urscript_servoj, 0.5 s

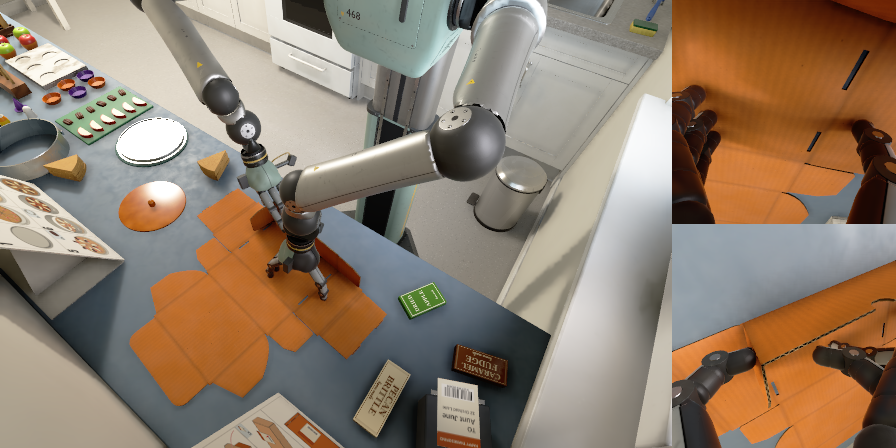R joints 81 39 -114 114 -41 -16 83, 437 -62 923, 11 38 -92, 28 88 39, 45, tips 0 -32 132, 23 101 131, 0 31 131, -23 101 130. L joints 85 18 -121 87 -55 -9 74, 536 94 879, 12 0 -99, -7 100 -1, 121, tips 0 71 144, 23 -73 145, 0 -67 147, -23 -67 147. Torso joints 869. Base. Camera 817 382 1672, -48 -32 -81, -59 81 3
servoj([1.4158, 0.6732, -1.9896, 1.9905, -0.7196, -0.2856, 1.4541]) # right
rq_move(163) # right
set_thumb([0.000, -0.032, 0.132]) # right
set_index([0.023, 0.101, 0.131]) # right
set_middle([0.000, 0.031, 0.131]) # right
set_ring([-0.023, 0.101, 0.130]) # right
servoj([1.4919, 0.3062, -2.1170, 1.5234, -0.9534, -0.1630, 1.2946]) # left
rq_move(10) # left
set_thumb([0.000, 0.071, 0.144]) # left
set_index([0.023, -0.073, 0.145]) # left
set_middle([0.000, -0.067, 0.147]) # left
set_ring([-0.023, -0.067, 0.147]) # left
set_torso([0.869])
set_base([0.000, 0.000, 0.0000])

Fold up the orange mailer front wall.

servoj([1.4217, 0.6621, -1.9836, 1.9635, -0.7137, -0.2512, 1.4169]) # right
rq_move(180) # right
set_thumb([0.000, -0.024, 0.128]) # right
set_index([0.023, 0.103, 0.129]) # right
set_ring([-0.023, 0.103, 0.129]) # right
servoj([1.4721, 0.2787, -2.1302, 1.5070, -0.9645, -0.1830, 1.3139]) # left
rq_move(40) # left
set_thumb([0.000, 0.058, 0.148]) # left
set_index([0.023, -0.062, 0.149]) # left
set_middle([0.000, -0.061, 0.149]) # left
set_ring([-0.023, -0.061, 0.149]) # left
set_torso([0.868])
set_base([0.000, 0.000, 0.0007])
